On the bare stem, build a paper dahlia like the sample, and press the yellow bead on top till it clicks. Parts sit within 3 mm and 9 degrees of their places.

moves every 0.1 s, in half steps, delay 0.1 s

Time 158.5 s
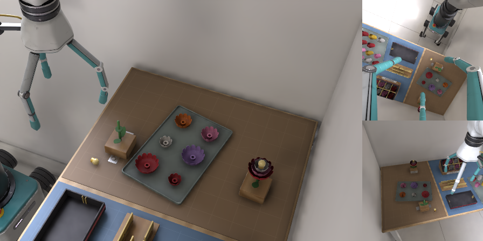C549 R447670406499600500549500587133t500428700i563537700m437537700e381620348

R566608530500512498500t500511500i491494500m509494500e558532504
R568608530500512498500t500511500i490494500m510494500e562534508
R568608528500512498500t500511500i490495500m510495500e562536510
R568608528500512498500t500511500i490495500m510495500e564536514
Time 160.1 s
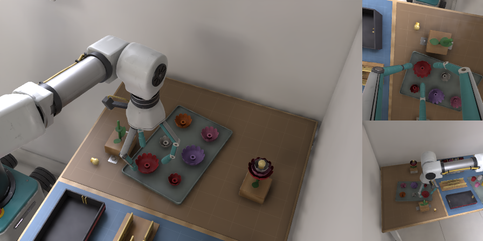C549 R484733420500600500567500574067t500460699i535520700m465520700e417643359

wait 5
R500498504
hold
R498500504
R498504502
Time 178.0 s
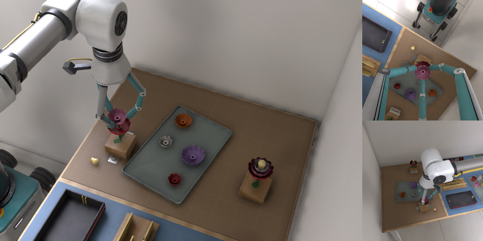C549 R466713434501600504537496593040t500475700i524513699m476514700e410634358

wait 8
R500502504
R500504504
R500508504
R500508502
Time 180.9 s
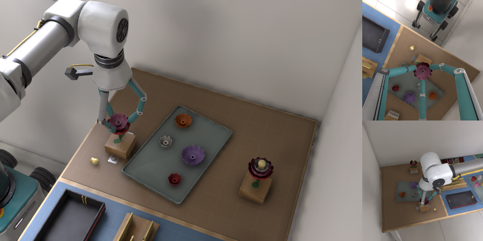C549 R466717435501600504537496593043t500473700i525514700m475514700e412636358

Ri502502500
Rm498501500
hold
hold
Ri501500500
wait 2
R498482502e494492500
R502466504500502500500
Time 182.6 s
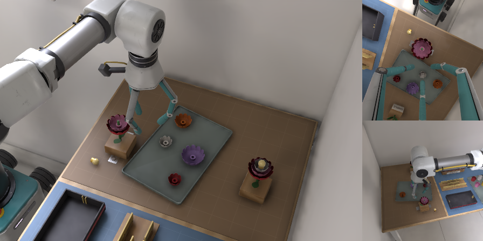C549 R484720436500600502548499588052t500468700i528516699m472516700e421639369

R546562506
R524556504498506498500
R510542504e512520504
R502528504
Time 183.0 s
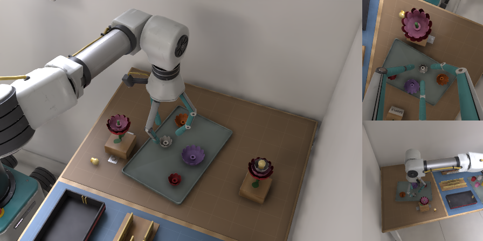C549 R494730437499600500553500585052t500468700i528516699m472516700e427646374

R500514502
hold
R498500502
hold
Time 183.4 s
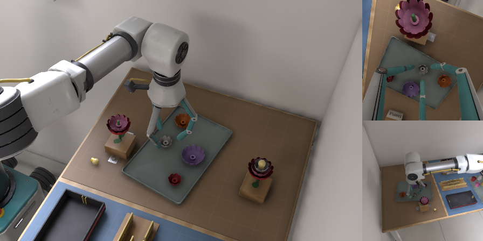C549 R494734437500600500554500584052t500468700i528516699m472516700e428647374

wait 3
R498504502t500505500i496498500m504498500
R498510502
R498520502t500501500i499500500m501499500
R498524502t500502500i498499500m503498500
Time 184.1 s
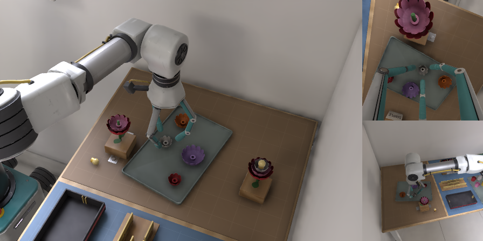C549 R494735437500600500554500584044t500472700i525514699m475514700e428647374

R498522502t500501500m501499500
R498516502
R500508502
hold
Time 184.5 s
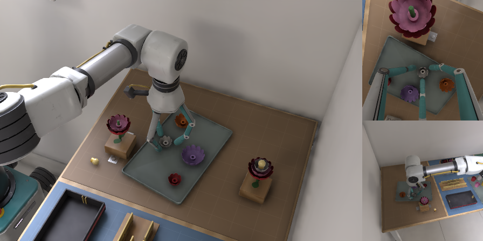C549 R494739437500600500554500584041t500473700i524514699m476513699e429649374

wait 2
Rt500503500i498499500m503499500
Rt500505500i496498500m504498500
Rt500505500i496498500m504498500
Rt500505500i496498500m504498500
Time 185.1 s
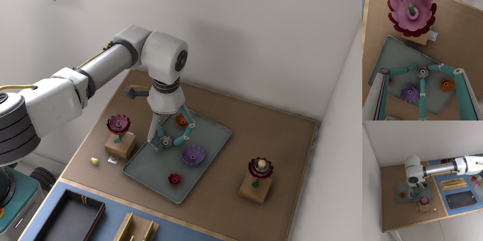C549 R494739437500600500554500584036t500476700i522513699m479512699e429649374

Rt500501500i500499500m501500500
Rt500502500i498499500m502499500
Rm502499500
hold
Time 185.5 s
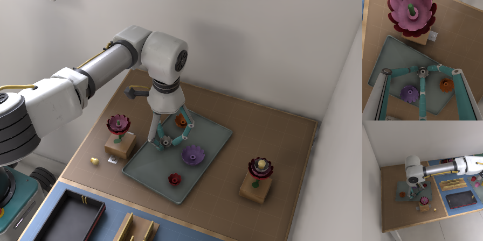C549 R494739437500600500554500584030t500479700i519511699m482511699e429649374

Rm502499499
Rt500501499
hold
Rm501499500
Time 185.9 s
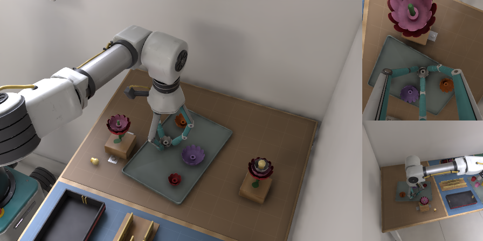C549 R494739437500600500554500584028t500480699i518511699m483510699e429649374

Rt500501500i498499499
R498490504500498500500
R498476504
R496454502500498500500i499499500e492482502
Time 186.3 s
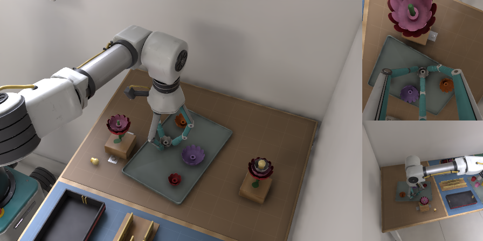C549 R494739437500600500554500584028t500480699i518511699m482510699e429649374

R492434502500496500500e486470500
R476414500500494500500
R456402500500490500500
R430400496500486500500
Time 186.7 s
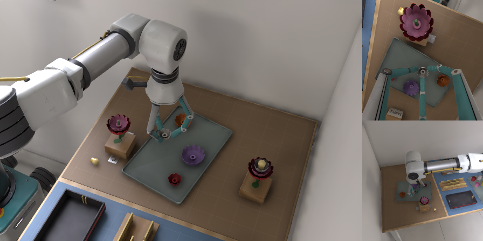C549 R493730437500600500552500586028t500480699i518511699m482510699e426645374

R406406494500482500500e442448454
R392422494500480500500e436450448
R392434494500480500500
R410460496500484500500
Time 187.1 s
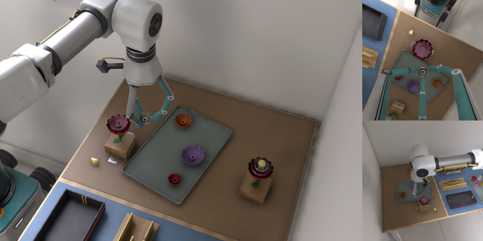C549 R479714436501600501544499590028t500480699i518511699m482510699e417636367

R434492498500488500500
R460514498
R480520502
R492516502
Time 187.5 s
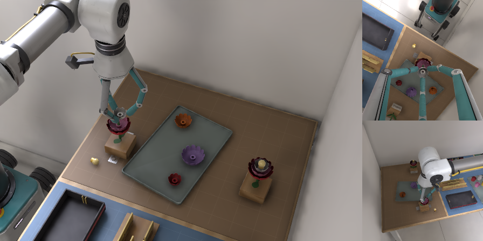C549 R467711435502600501537499593028t500480699i518511699m482510699e411633361

hold
hold
hold
hold
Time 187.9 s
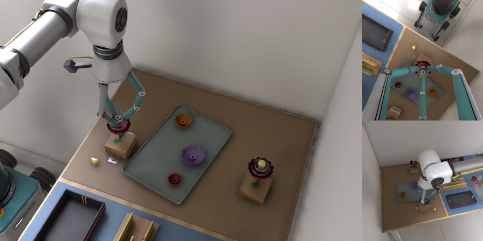C549 R466713434501600501536499593028t500480699i518511699m482510699e411634360

hold
Rm502500499
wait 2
R498500504m501499500
R498504506
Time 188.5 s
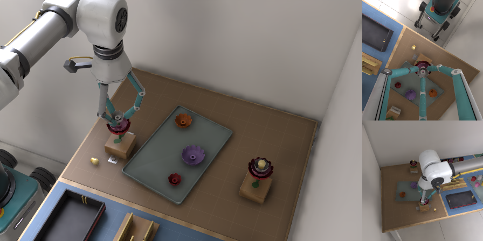C549 R466713434501600501536499593028t500480699i518510699m483511699e411634360

R500506504
R500508504
R500508502
R498508504
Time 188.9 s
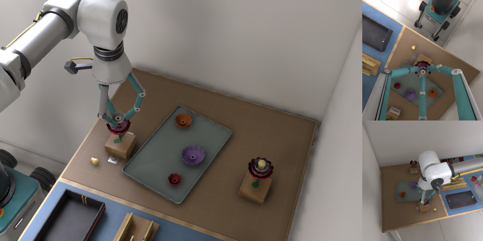C549 R466714435501600501536499593028t500480699i518510699m482511699e412634360

R498506504
R498506502
hold
hold
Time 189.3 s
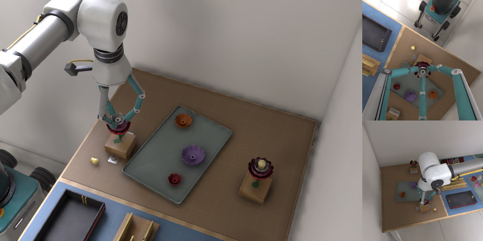C549 R466716435501600501536499593028t500480699i518510699m482511699e412635360

hold
hold
Rm501499500
Rt500501500i499500500m501500500
Rt500499500i501500500m499500500
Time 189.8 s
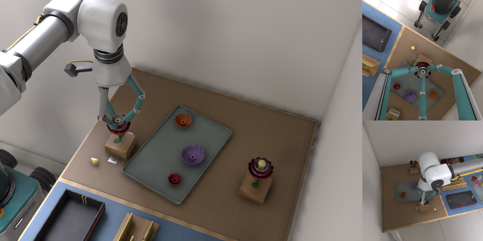C549 R466716435501600501536499593028t500480699i518510699m482510699e412635360

Rt500498500i501501500m499501500
Rt500497500i502501500m498501500
Rt500497500i503502500m497502500
Rt500496500m497502500
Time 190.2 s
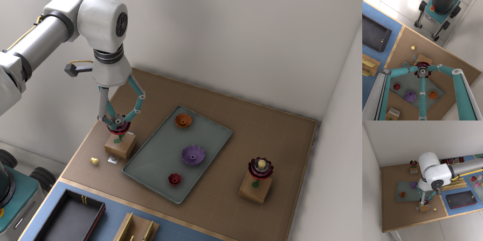C549 R466716435501600501536499593032t500478699i520511699m481511699e412635360

Ri502501500m497501500
hold
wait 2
R498478502e494490504
R496460502500504500500
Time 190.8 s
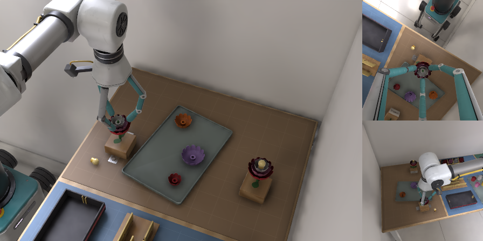C549 R466716435501600501536499593038t500474699i522513699m478513700e412635360

R488458494500514500500
R478472486500526500500
R468494476500536502500
R462510472500542502500
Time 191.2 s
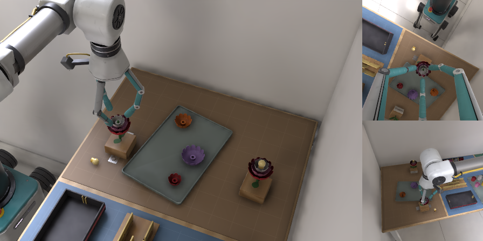C549 R465710434501600501542499591038t500474699i522513699m478513700e409631360

R460520470500546500500e462488470
R458524468500546500500e460486472
R458532468500548500500e462490472
R460544470500546502500e468496472
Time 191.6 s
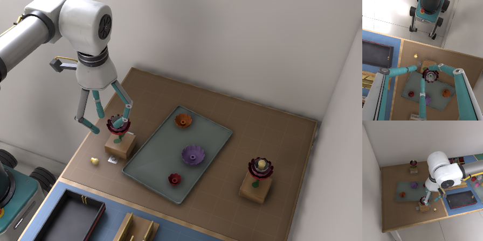C549 R458713428501600501564498577038t500474699i522513699m478513700e402629355

R466560474500544502500
R472574480500538502500
R482574488500528500500
R490568496500518500500
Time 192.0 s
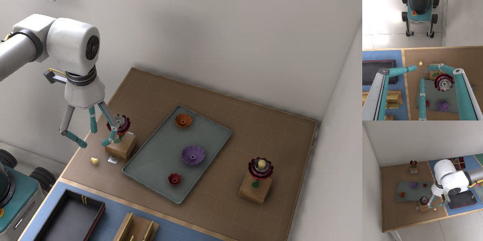C549 R452722423501600501581499558038t500474699i522513699m478513700e398629351

R494552500500510500500e512514496
R496536502500506500500
R498518502
hold
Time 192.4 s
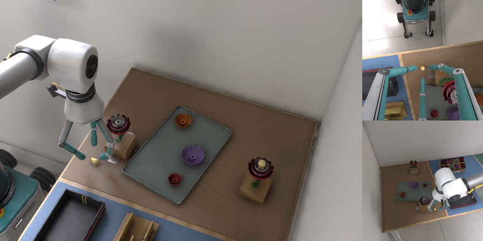C549 R451732422501600501586499551038t500474699i522513699m478513700e400631351

R500502502
hold
hold
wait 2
R498504502t500501500i498499500m502499500
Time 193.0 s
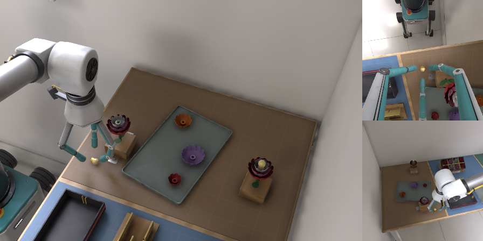C549 R451734422501600501586499551038t500474699i522513699m478513700e401631351

R498510502t500508498i490494497m510494497
R500520502t500502499i497498499m503499499
R500526504t500508498i490494497m510494497
R500528504t500497502i505503502m496503502
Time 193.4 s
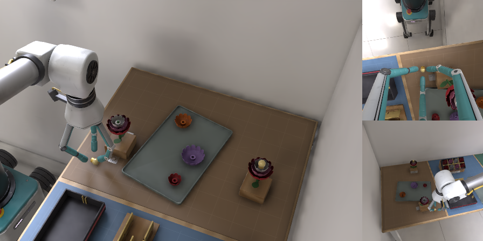C549 R451736422501600501586499551026t500479698i516509698m483510698e401632351

R500526504
R500520502
R500514502t500499500
Rm499500500
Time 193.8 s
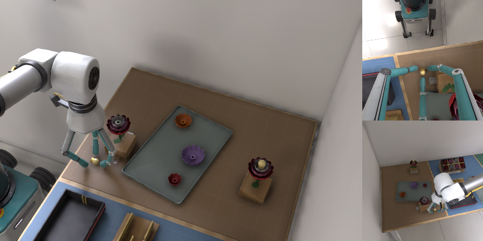C549 R451740422501600501586499551033t500477700i520512700m480512700e403634351

hold
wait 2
Rt500506500i495497500m505497500
Rt500510500i491495500m509495500
Rt500504499i494497498m506497498
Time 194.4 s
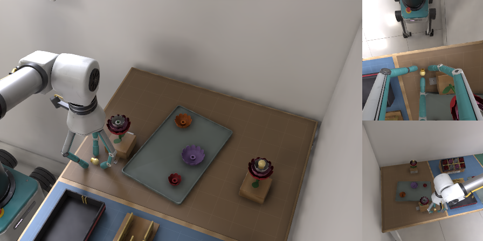C549 R451741422501600501586499551031t500478700i520511700m481511700e404634351

Rt500501500i499499500m501499500
Rt500500501i501500500m499500500
Rt500506499i495497499m505497499
Rt500502500i499499500m501499500
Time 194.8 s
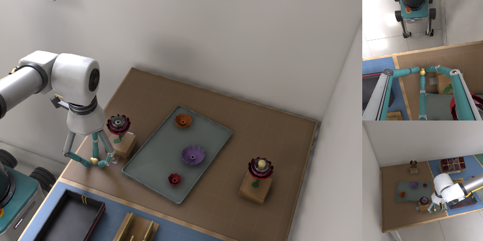C549 R451741422501600501586499551020t500484700i515508699m486508699e404634351

Rt500502499i498499500m502499500
Rt500505498i494497498m506497498
Rt500506498
R496498500
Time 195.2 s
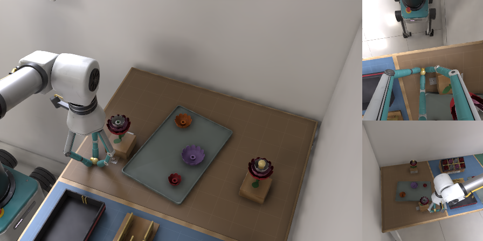C549 R451741422501600501586499551013t500487699i512507699m489507699e404634351

R494496496
R488494490i494496498m505496498
R482494482e478496484
R478496476498500500500
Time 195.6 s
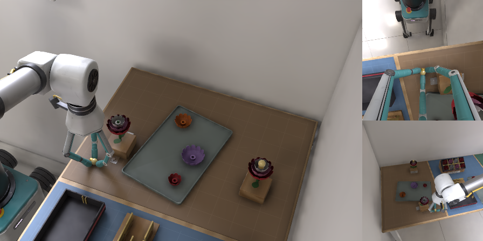C549 R450741422501600501586499551012t500488698i511507699m489506699e403634350

R478498476498500502500
R482500480
R486502486
R490502492
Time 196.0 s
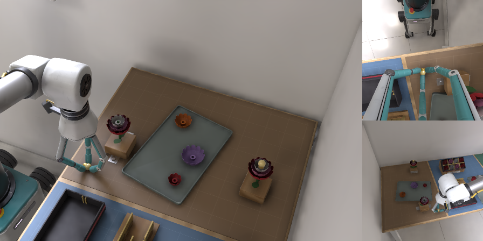C549 R447740417500600500586500551012t500488698i511507699m489506699e399633347

hold
hold
hold
hold
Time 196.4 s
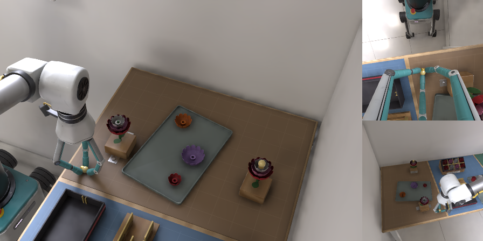C549 R446741416500600500586500551012t500488698i511507699m489506699e398634346

R500498502500504500500t500502499i497498499m503499499
R500498502498510502500t500499500i500500501m500500501
R500498502498522504500i501500500m499500500
R500498502498534506500t500498500i501501500m498501500
R500498502498550506500t500498500i502501499m498501499
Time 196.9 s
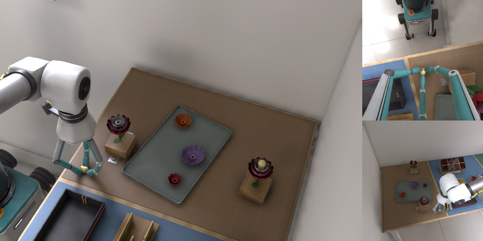C549 R446741416498600500590501544015t500487699i512507699m488507699e398633347

R500498502498560508500t500497500i503502500m497502500e502486514
R498496502498566510500t500493500i505503500m495503500
R500496502500568512500t500494501i505503501m495503501
R502496500500568518500t500495501e508496510
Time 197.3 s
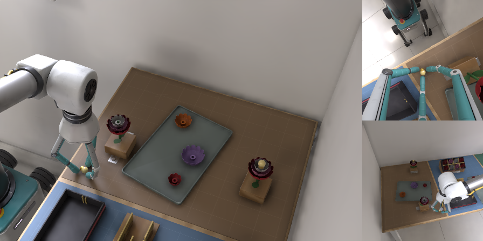C549 R446741416494600500599506511025t500481699i516510699m483509699e399631349

R504496500502564526500
R508496500506556538500m499501500
R508498498512548548500
R512500496518538554500i501500500
